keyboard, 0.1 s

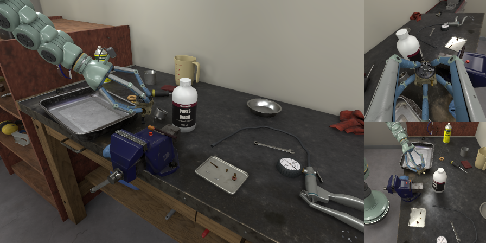R -123 319 657, 79 61 8, -52 73 -45, 50, tips 0 -31 191, 32 -10 191, 19 26 191, -18 24 191, -29 -10 191. Camera 456, 1 51 86, 100 -3 0

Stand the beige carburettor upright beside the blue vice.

> f7 s6 k3 q2 l1 x15
